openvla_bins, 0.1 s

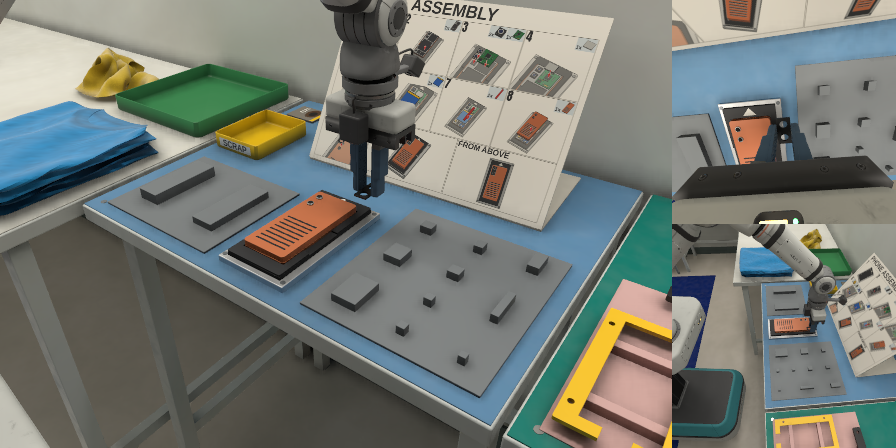R 45 -55 778, 2 84 53, 78 32 -53, 19. Base. Camera 450, -2 -84 -54

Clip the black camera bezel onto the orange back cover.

114 128 135 128 128 128 35 128 128 128
